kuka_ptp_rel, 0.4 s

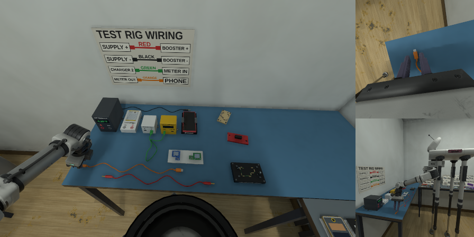R joints -102 96 111 108 -67 -72 -103, 531 449 43, 0 38 -93, 100 0 0, 24. Torso joints 674. Base. Camera 249 4 664, 67 3 -74, 5 -100 0

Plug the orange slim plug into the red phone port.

PTP_REL {A1 0.64, A2 -1.99, A3 1.49, A4 -1.15, A5 2.15, A6 0.73, A7 -0.53}
